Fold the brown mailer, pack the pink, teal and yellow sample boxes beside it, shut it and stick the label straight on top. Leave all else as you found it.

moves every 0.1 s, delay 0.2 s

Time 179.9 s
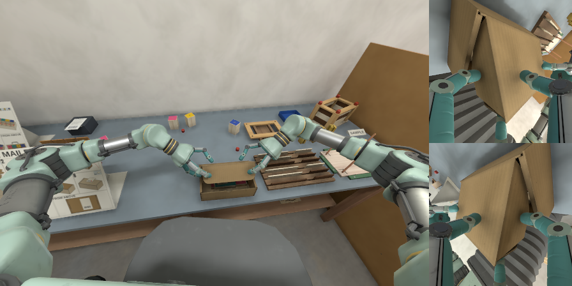C545 R537623337428566477557537427072t500456647i539522647m461519647e618574294 L491623333575566491542463583072t500544647i538478647m460480647e388577303 E503545

R516511492514502517500m504501499 L486511489518499486500m505500499
R512512495511500521500 L489512491514500481500m505499499
R508512497508499522500m503502500 L492511494512501480500
R505508498505499516500m503502500 L495508497508501485500i501500500m504498500
R503504499503500509500m503502500
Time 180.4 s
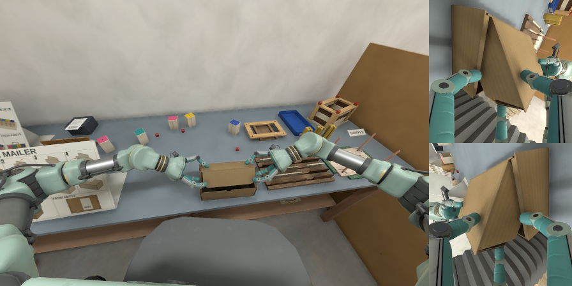C545 R542628335413548489543563435070t500455647i536520646m462520646e626582281 L487628329587548506530437571070t500545647i536480646m462480646e378585289 E503545

R500502499i503503501m503502500 Li504497501
Ri504504501 Lt500498500i505497501m503499500
Rt500502499i505504501 Li506496502
R498501499499500500500i506505502m502501500 L501501500500499500500i507496502
R496501499499504495500i507505502 L503501501499495504500i508495502
R493501499498508491500i508506502 L506502501497491509500m502500500
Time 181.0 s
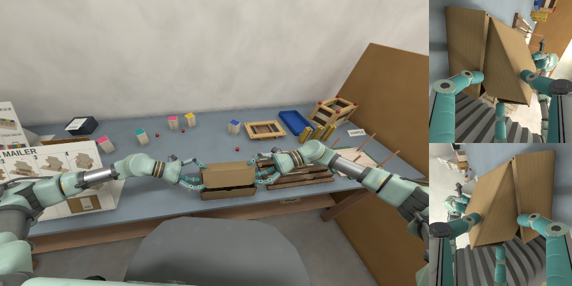C545 R543628335411544490540566437069t500456646i534519645m463522646e626585279 L486628329589545507528434570068t500544647i534480646m463478647e377588286 E503545

R491501500499512487500t500501500i509506502 L508502502496488512500i510494502
R491502500499513486500i510507502 L509502502496487514500i511493502m500501500e509484521
R490503500499513485500t500501501m500498500 L509503503496487514500i512493502e512492520
R490504501499513485500i511508502 L509503503496487515500i512492501
R490505501499512484500i512508502 L509505504496488516500i513492501m500502500
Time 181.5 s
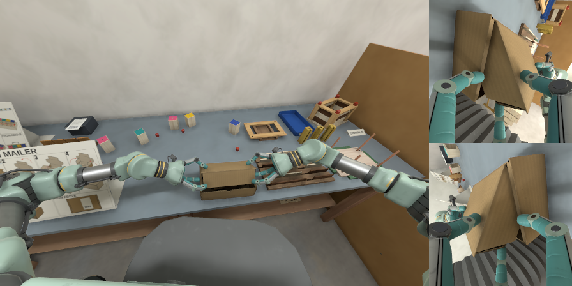C545 R541628336419559503541559430069t500457646i535519646m463524646e629579279 L488629330579559518527441576068t500544647i534481646m464476647e379582292 E503545

R490506501500511484500i512509502m500497501 L509506504497489517500i513491501m499502500
R490507501502508482500t500501500i513509502 L508507504498492518500i513491501m499503499
R490508500503505482500t500500501i514510501m500496500 L508508503499494519500i514491502m499503500
R491509499504502481500t500499500i514510502m500496500 L508509502501498520500
R492510498505500481500t500500499i515510502m500496500 L507510500502500520500i516491501
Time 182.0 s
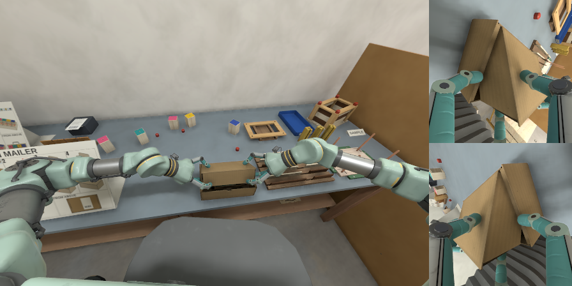C545 R538629336435575514543551425069t500457647i535520646m462524647e628572284 L490629332561575525529449581069t500544647i535479646m463477646e387581303 E503545

R493511497507498481500t500500499i515510502m500496500 L506511499503502520500i516491502
R494511497507497483500t500501500i516510502m500496500 L506511499504503518500i517492502
R495510498505497488500i517511502 L504510499503503513500i518491502
Rm500496500 Li519491502m500503500
Ri518511501 Li520491502
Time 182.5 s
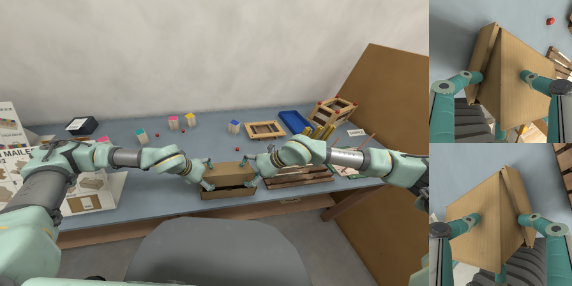C545 R536631336458588523557545432070t500456646i535521646m462523647e623568292 L493631332538588530544455578070t500544647i534479646m462477647e401575314 E503545

Ri519511501 L500507501499500501500
Ri520512501m500495499 L499507501i521491502
Li522491502
Ri520512501 L500507501m501503500
R498506499497499495500i521512501 L502506500496502505500i523490502
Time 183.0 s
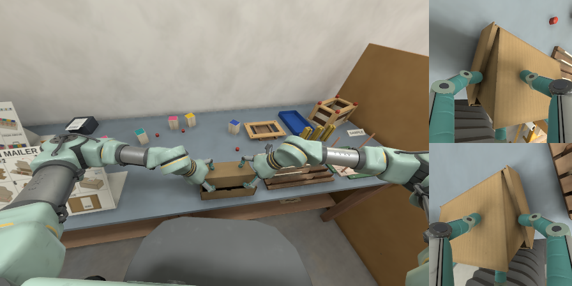C545 R536631336459588524559545433071t500456647i536521646m461522647e622568293 L493631331536588530545455577070t500544647i535479646m461478647e402574316 E503545

R496504498496498490500 L504504499494503509500e518488513
R497504497493494488500i521513501 L504504499491508510500i523489501e520483514
R498503497491489490500i509506500 L502505498490512508500e513487509
R499502497490486490500t500505499i490494499m509496498 L500504497489515506500i507495500
R498500496490485490500i485491499m510497499 L500501496488515506500t500495499i492503499m510505498
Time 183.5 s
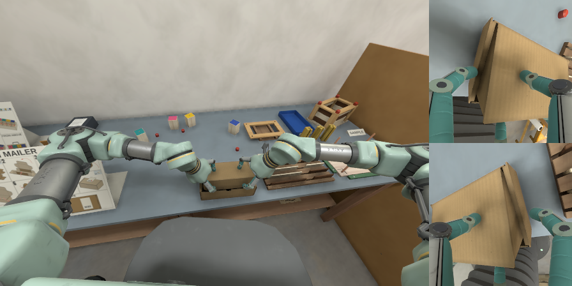C545 R535633333469594514568533435084t500457646i553531647m460521646e617564297 L494633330528594519556468576085t500542646i556470648m460478647e407569318 E503545

R498500496489486489500i488493499 L501501496487514508500i488505499
R499501496489487487500t500506500i491495499m509495499 L502501496487513511500t500494499i489505499
R499502497489489485500t500508499i492496499m510494498 L502502496486511513500t500492499i491504499m511506497
R498504498489491484500t500510499i493496499m512493497e460482528 L502504497486509514500t500491499i492504499m513508497
R498505498488492482500t500511499i492495499m514491497e456484528 L501505498485508515500t500489499i493504500m514509497
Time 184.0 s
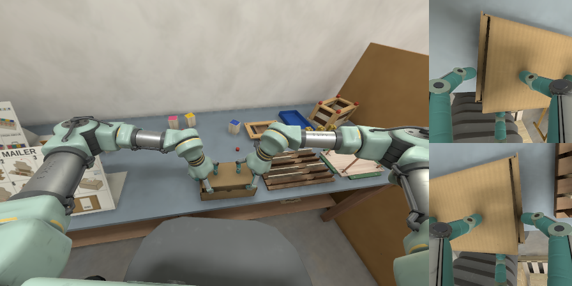C545 R535633332483599496583512446069t500458646i537522646m463522647e608558305 L494633329518598499572488569074t500542646i542476646m462477647e414564322 E503545

R498505499489494482500t500511499i492495499m515490496e457487526 L501505498486507515500t500489499i494504500m515510497
R498503499492496487500t500503500i497499500m505496499e468493518 L501503499490504511500t500492499i494503500m511507498
Rt500499501i499500501m499501501 L501502497494502506500t500494499i494503499
Rt500497501i501500501m496503502 Lt500497500i495503500
Rt500496501i502501501m495503501 L500500496t500501501i499501500m498499501
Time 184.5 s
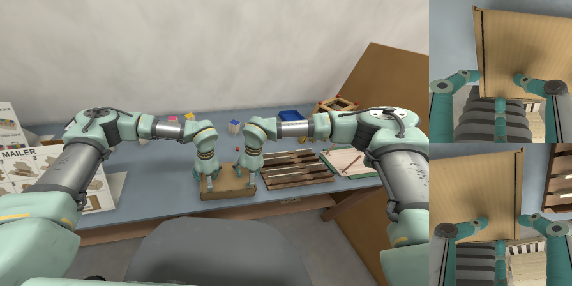C545 R535634331502599485587491451051t500469645i535520645m475514644e595553313 L494635328502599485576508564051t500530644i538477646m477487644e425561325 E503545

Rt500495501i503502501 Lt500504501i501499500m495497501
Rm496502501 Lt500505501i502498500m494497501
Rt500496501i503502501 Lt500512502i498501500m490494502
R502498500m497501501 L498497498i499500501m491495502
R511479501m498501500 L488479496t500511502m492496501
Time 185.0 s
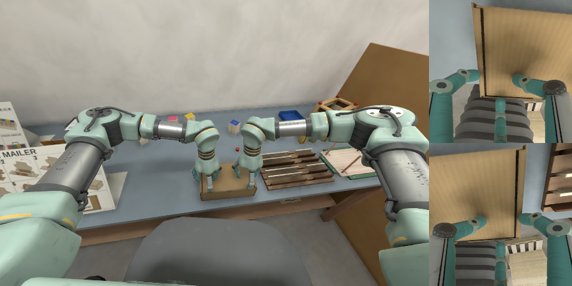C545 R535634331502599485587491452060t500464646i537521646m469518646e595553314 L494635328502599484577509564057t500532645i540478646m472484645e426561326 E503545

R523458503500502501500t500494500i500501500m495503500 L475461492
R534442508501504504500t500493500i499500500m494504500 L460453481t500505500i499500500m496498500
R541439510502506508500m495503500 L450459469m497498500
R545441513502508510500 L444467461
R548443515502509511500 L445472461
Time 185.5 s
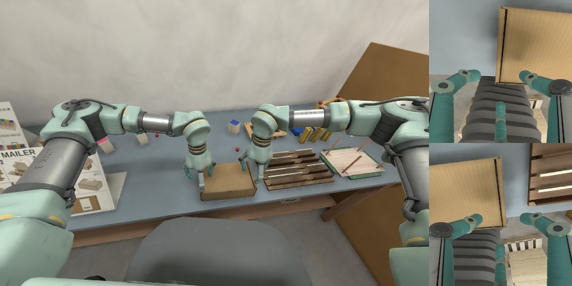C545 R547616334496599486585496448071t500456646i538522647m463522646e605543307 L480621321502599484577509564072t500544646i538478647m463479646e413552322 E503545

R548444516502510511500 L461481472
R548445516502510511500
R548445517503510511500
R549445517503509511500 L500499499
R549445516503509511500
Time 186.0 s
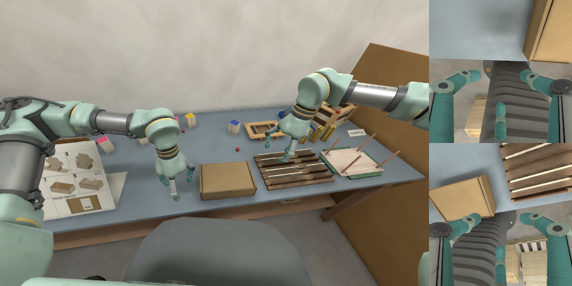C545 R565595341480597491577510437072t500456646i538522647m462522646e621535292 L468615313502599484577509564072t500544646i538478647m462478646e398548314 E503545

R545447514502509511500
R531462509502506508500
R515480504501503504500
hold
hold
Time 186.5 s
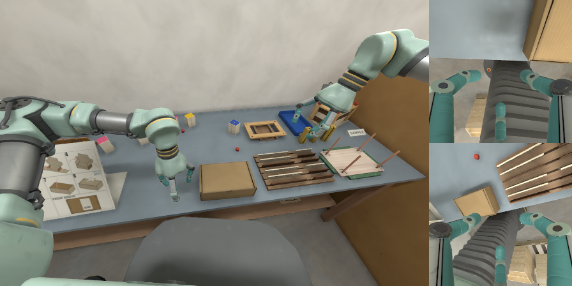C545 R581576347465594497568522430072t500456646i538522647m462522646e626531283 L468615313502599484577509564072t500544646i538478647m462478646e398548314 E503545

hold
hold
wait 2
R498498498
hold
hold
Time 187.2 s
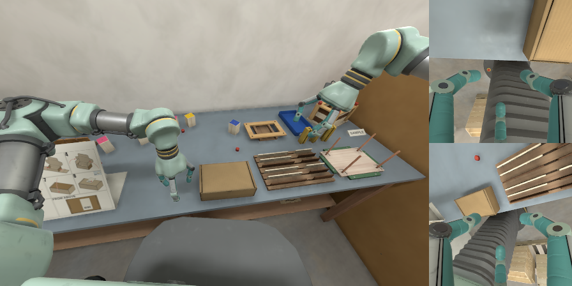C545 R581577347466594497568522430072t500456646i538522647m462522646e626531283 L468615312502599484577509564072t500544646i538478647m462478646e398548314 E503545

hold
R499499499
hold
B500501503
B501506511
B501513524
B502521537
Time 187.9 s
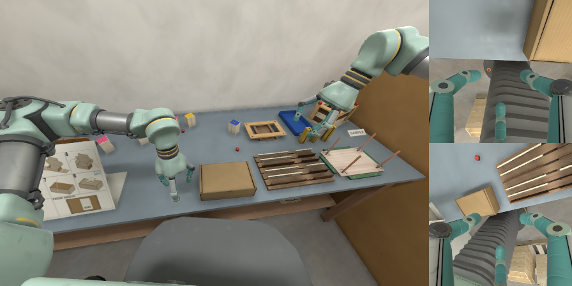C545 R580577347466594497568522430072t500456646i538522647m462522646e625531284 L468615312502599484577509564072t500544646i538478647m462478646e396548314 E503545

B502528550
B502534560
B502538568
B502541574
B501543578
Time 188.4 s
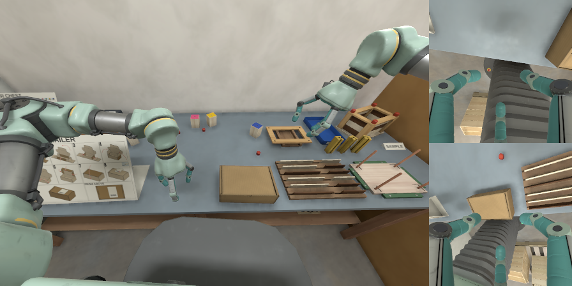C545 R580577347466594496568522430072t500456646i538522647m462522646e626530283 L467615312502599483577509564072t500544646i538478647m462478646e397548313 E503545

B501544580
B501544579
B502542576
B502539571
B502535564
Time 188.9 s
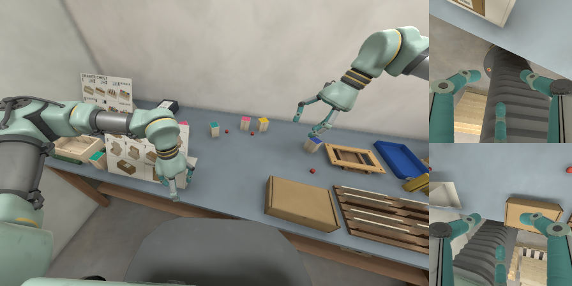C545 R581576347466594496568522430072t500456646i538522647m462522646e627531283 L468615312502599484577509564072t500544646i538478647m462478646e398547314 E503545

B501530554
B501524543
B501517530
B501509517
B502503508
